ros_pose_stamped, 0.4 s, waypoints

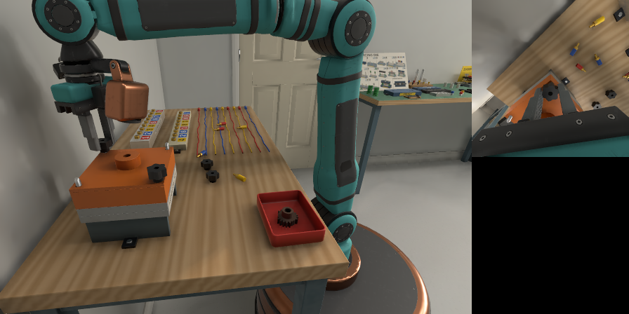R 618 296 146, 0 0 -100, -20 -98 0, 30. Camera 273 731 349, 14 -88 -45, -99 -15 -1
pose: {position: {x: 0.6178, y: 0.2962, z: 0.1461}, orientation: {x: 0.995, y: -0.103, z: 0.000, w: 0.000}}
gripper: {position: 0.0298}

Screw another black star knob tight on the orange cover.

pose: {position: {x: 0.6175, y: 0.2957, z: 0.1460}, orientation: {x: 0.800, y: -0.600, z: 0.000, w: 0.001}}
gripper: {position: 0.0000}
